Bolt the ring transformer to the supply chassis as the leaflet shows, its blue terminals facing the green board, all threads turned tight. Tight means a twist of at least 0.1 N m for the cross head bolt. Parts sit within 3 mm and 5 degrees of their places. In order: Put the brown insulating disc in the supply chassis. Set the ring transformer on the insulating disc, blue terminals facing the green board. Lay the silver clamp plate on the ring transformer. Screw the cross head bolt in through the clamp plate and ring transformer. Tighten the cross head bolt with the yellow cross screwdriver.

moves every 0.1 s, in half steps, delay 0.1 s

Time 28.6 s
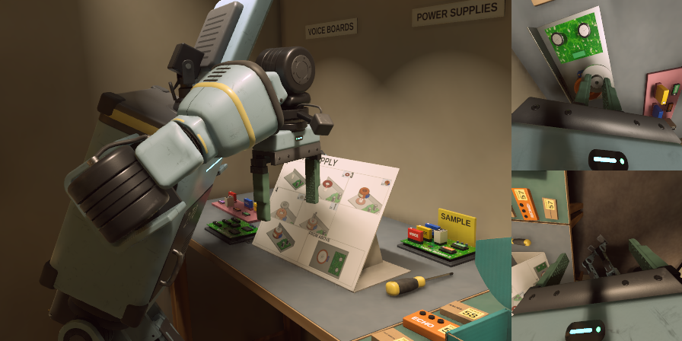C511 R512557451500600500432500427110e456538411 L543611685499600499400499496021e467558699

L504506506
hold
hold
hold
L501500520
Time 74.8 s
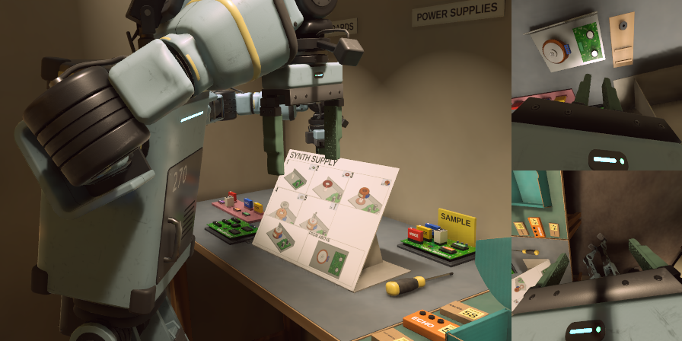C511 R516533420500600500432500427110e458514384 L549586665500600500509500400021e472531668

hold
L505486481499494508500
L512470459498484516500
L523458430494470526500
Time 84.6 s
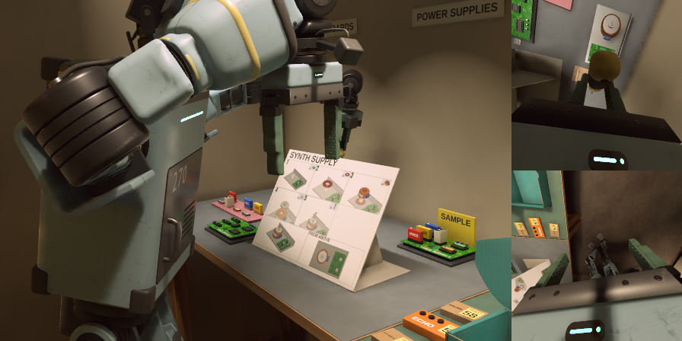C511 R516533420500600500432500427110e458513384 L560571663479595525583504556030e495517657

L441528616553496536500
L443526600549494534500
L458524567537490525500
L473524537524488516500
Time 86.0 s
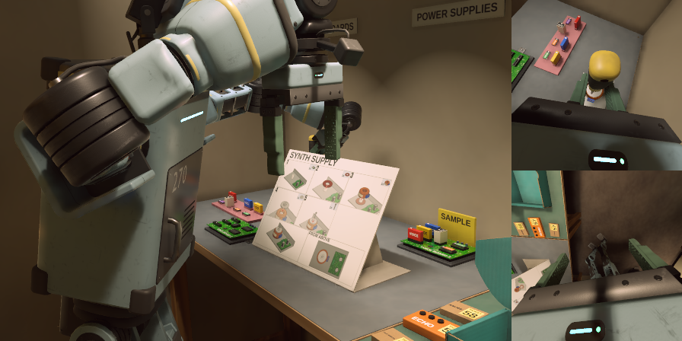C511 R516533420500600500432500427110e458514384 L545580690450566556576504564030e499522655

L498504510
L498502510
L498502510
L497504512
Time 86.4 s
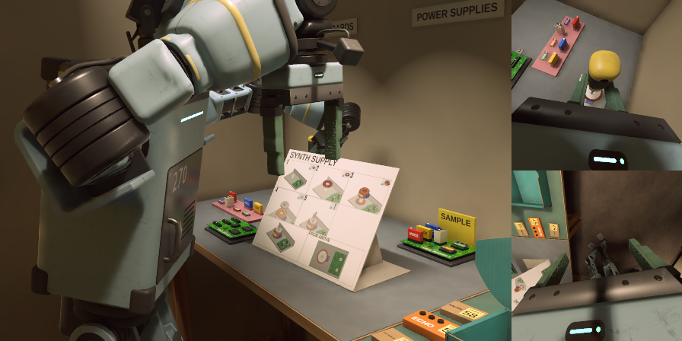C511 R516533420500600500432500427110e458514384 L545581693450566556576504564030e499523656

L497504512
L498502510
L500502506
L499502504
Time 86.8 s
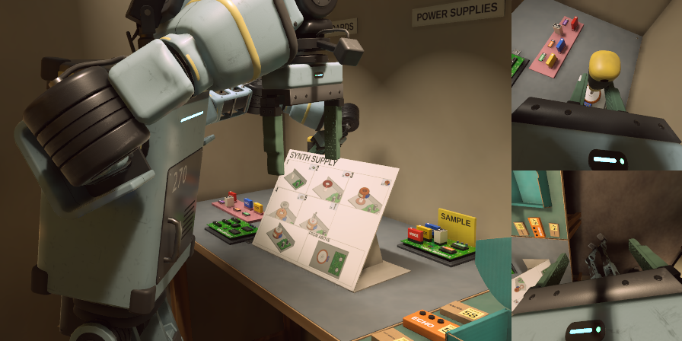C511 R516533420500600500432500427110e458514384 L544582695450566556576504564030e498523656

L499502504
L497502503
L497504503
hold
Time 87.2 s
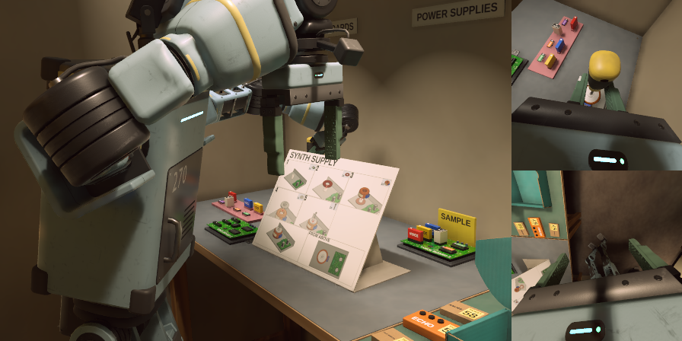C511 R516533420500600500432500427110e458514384 L544583696450566556576504564030e498524656

L499504502
L497504501
L497504503
L500498500
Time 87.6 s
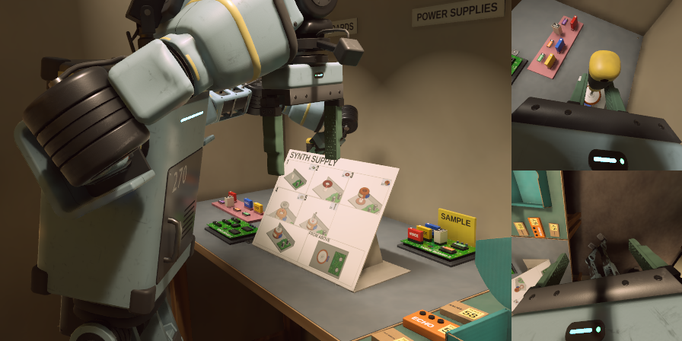C511 R516533420500600500432500427110e458514384 L543583696450567556576504564030e498524656

hold
hold
hold
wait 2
L500500500500510500500
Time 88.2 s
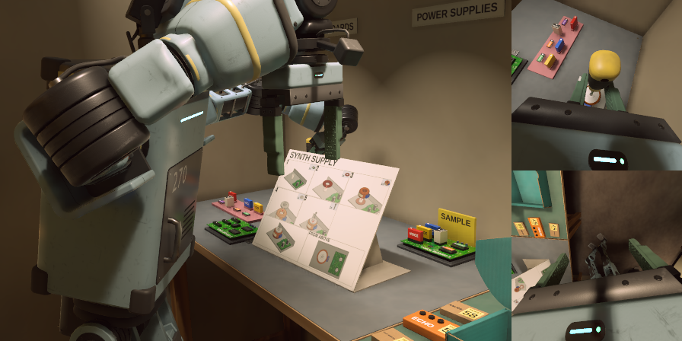C511 R516533420500600500432500427110e458514384 L543583696450566556576504564030e498524656

L500502500500524500500
L499504504498536499500
L499502502498538499500
L500504500500538500500
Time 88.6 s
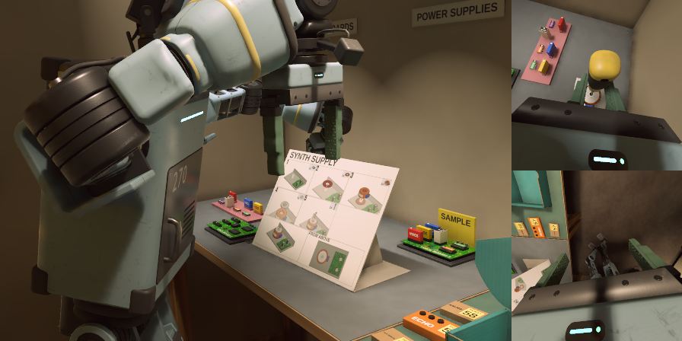C511 R516533420500600500432500427110e458513384 L543583696462567564588503548030e492524660

L504504501499538502500
L502504501499538502500
L502504501499538502500
L499504502498540499500
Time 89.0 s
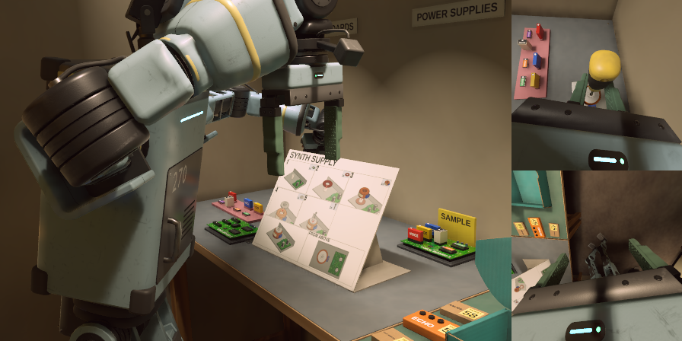C511 R516533420500600500432500427110e458514384 L544583696481566573598504522030e482527665

L499504502498540499500
L501504503497538501500
L502504501499538502500
L501504503497538501500
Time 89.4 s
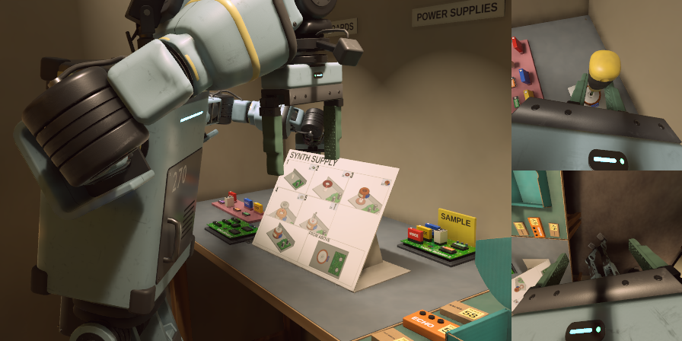C511 R516533420500600500432500427110e458514384 L544583696503566575600504493030e469533668

L499506502498538499500
L499506502498538499500
L502504501499540502500
L502506501499540502500
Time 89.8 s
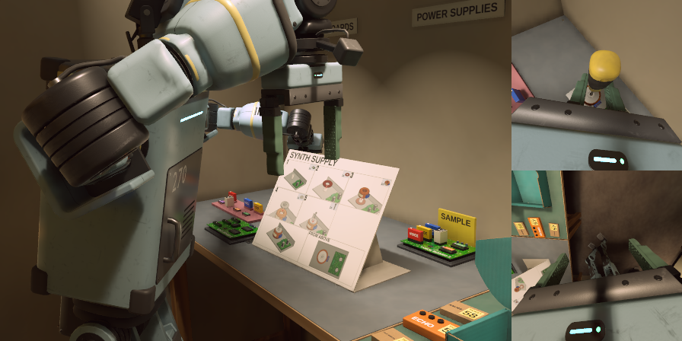C511 R516533420500600500432500427110e458514384 L544583696524566571593504465030e457539670

L501506503497538501500
L499506502498530499500
hold
L502506501499504502500
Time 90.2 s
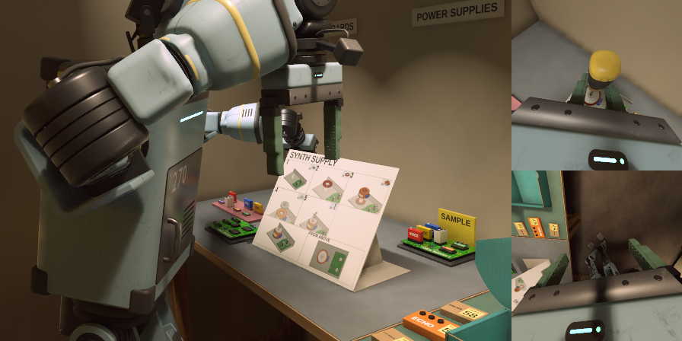C511 R516533420500600500432500427110e458514384 L544584696541566563582504443030e446543669

hold
hold
L497506501498506499500
L499506502498520499500
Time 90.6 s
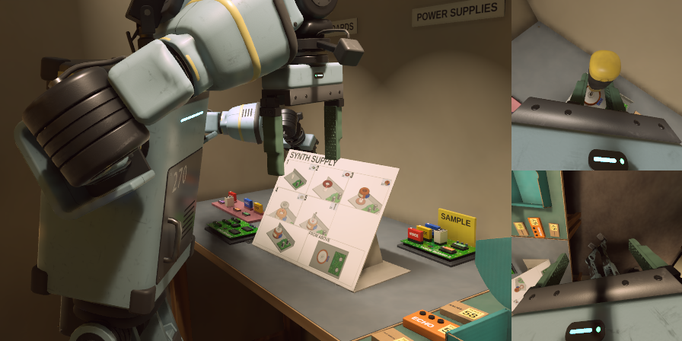C511 R516533420500600500432500427110e458514384 L544584696541566563581505442030e446543669

L501506503497530501500
L501506498499532502500
L498506499500532500500
L501506503497532501500
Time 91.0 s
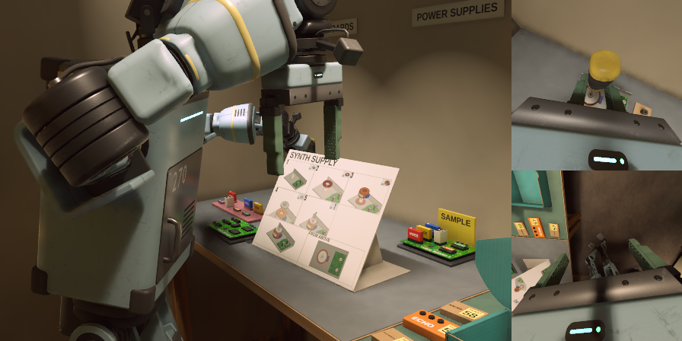C511 R516533420500600500432500427110e458514384 L545584696553566553567505426030e439544668

L501508503497532501500
L502508501499532502500
L500508500499534502500
L500508500499534502500
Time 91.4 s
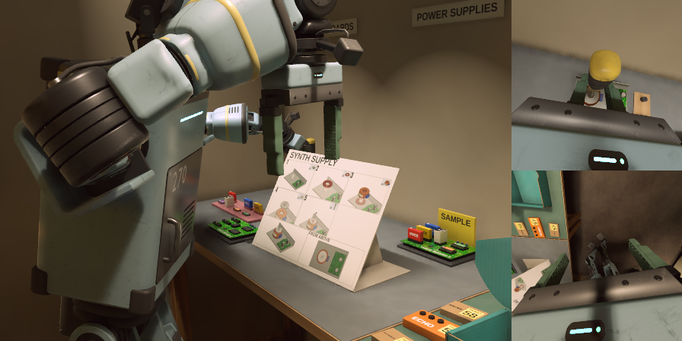C511 R516533420500600500432500427110e458514384 L545584696564567538548504412030e434543667

L498508499500526500500
hold
hold
hold
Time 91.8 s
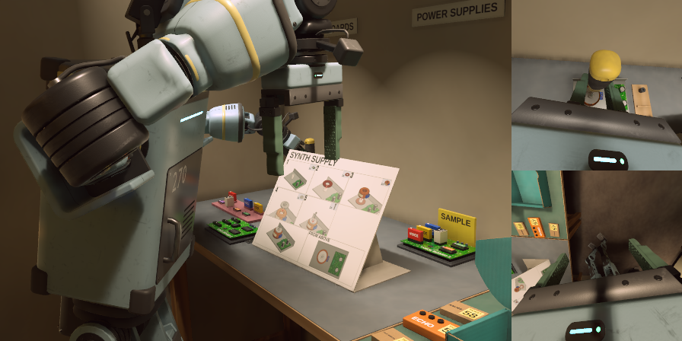C511 R516533420500600500432500427110e458514384 L545584696570566529535504406030e431542667

L502508501499508504500
L500508504497522503500
L499508504497524501500
L499508502
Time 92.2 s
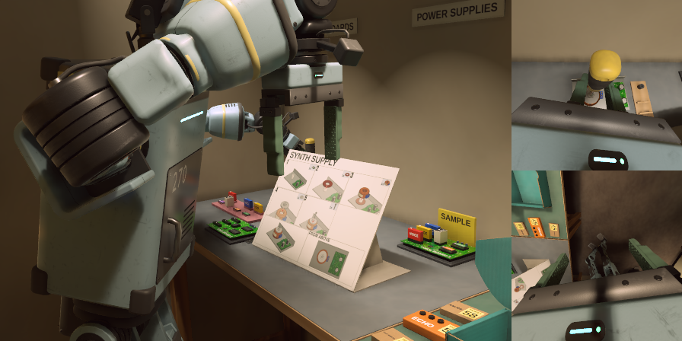C511 R516533420500600500432500427110e458514384 L545584696572566521525503403030e431540667

hold
hold
hold
L501498503499494502500
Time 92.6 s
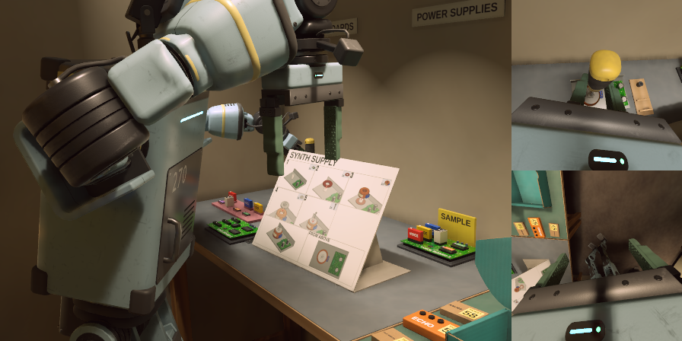C511 R516533420500600500432500427110e458514384 L545584696572566519523504403030e431540667

L499496502499490502500
L499486502
L500478500
L500484500
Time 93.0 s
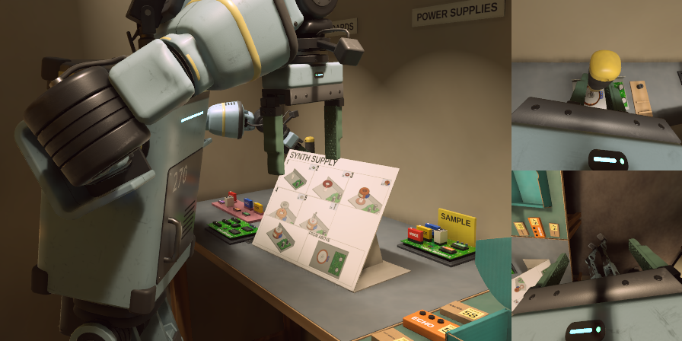C511 R516533420500600500432500427110e458514384 L544582696571567522527504404030e431539667

hold
hold
hold
L504496495497488507500
L507492483496476516500
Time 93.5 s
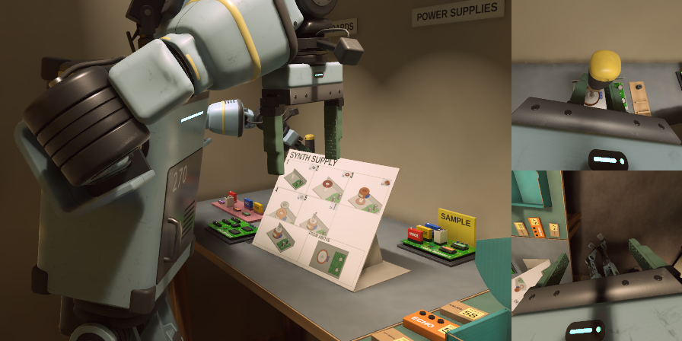C511 R516533420500600500432500427110e458514384 L544581696570567523528503404030e431539667

L512492468489466528500
L521496452482460540500e588482516
L526498439473458545500
L529496427469456546500
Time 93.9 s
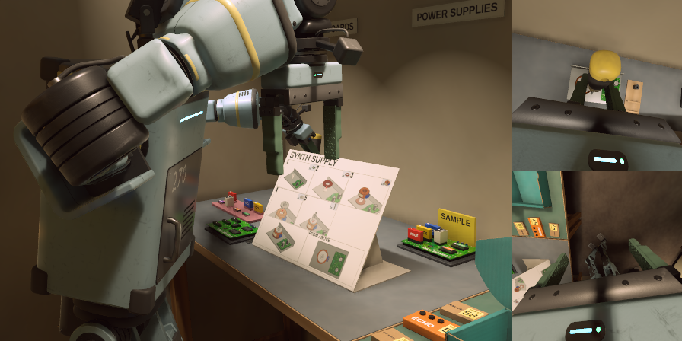C511 R516533420500600500432500427110e458513384 L548579688546583531551503414030e443535669

L529496415465456544500
L535492406462458543500
L539488397459458538500
L543488392456458534500
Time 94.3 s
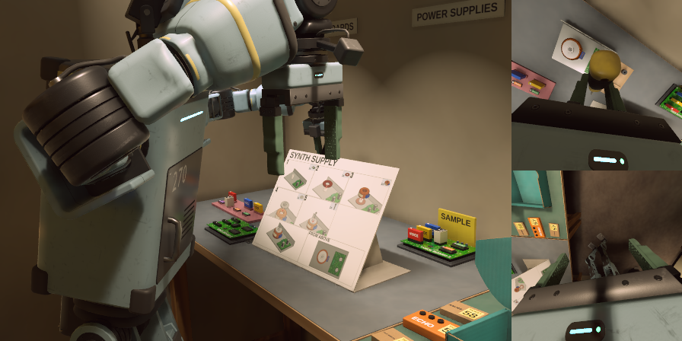C511 R516533420500600500432500427110e458513384 L555578670509599514575503434030e470530668

L547484385454456529500
L552480379454456523500
L553478377457456517500e572488460
L556478376458456514500
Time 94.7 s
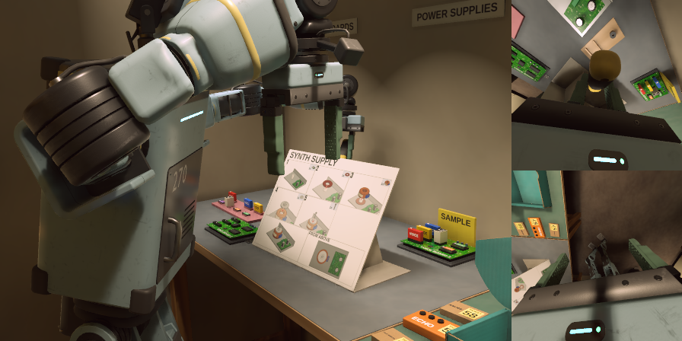C511 R516533420500600500432500427110e458513384 L565574645489597480592502461030e493527659

L558474375462456509500
L556474376468458505500
L559472377471460502500
L559474377475460499500
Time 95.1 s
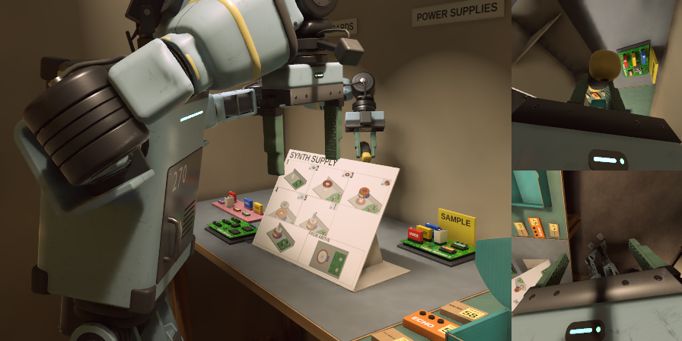C511 R516533420500600500432500427110e458513384 L578569618494588453600502492030e504526652

L557476378479458498500e525496480
L555476382484460496500e523490479
L555476382491460496500
L553476381495458496500
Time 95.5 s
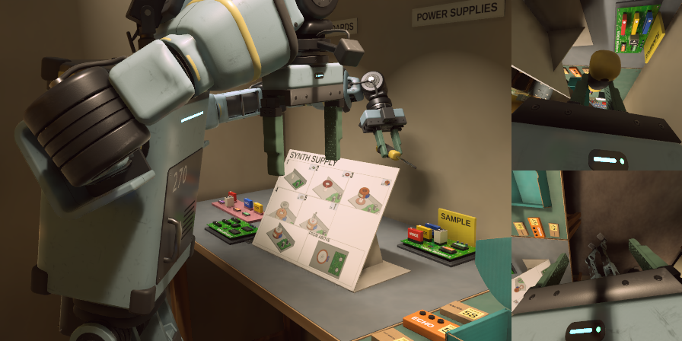C511 R516533420500600500432500427110e458514384 L590564592511581442598502522030e510526647

L551478382501458498500
L549482382504458500500
L544486382507456503500
L541490381512452507500
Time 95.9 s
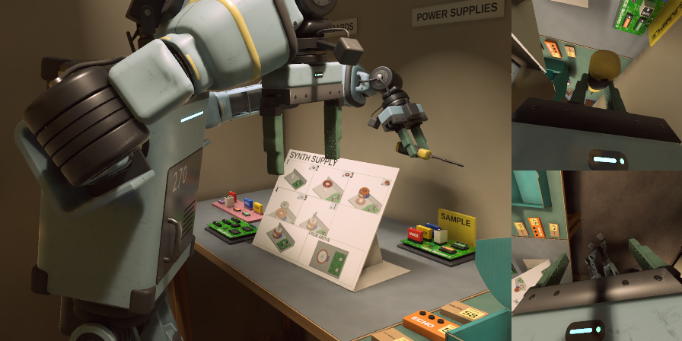C511 R516533420500600500432500427110e458514384 L601560566528582449586502551030e519522636

L534494382517448511500e551446381
L527504382520444514500
L516516390519440518500
L507528402516438524500
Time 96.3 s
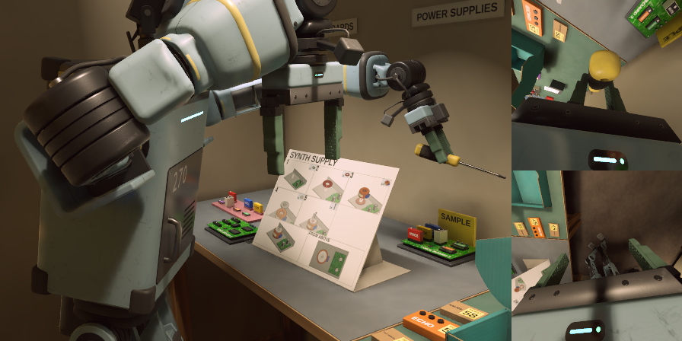C511 R516533420500600500432500427110e458514384 L608560541534590473560502580030e530512611

L493544415511434521500
L480560430508434518500
L469580449505432510500
L460594465501432503500
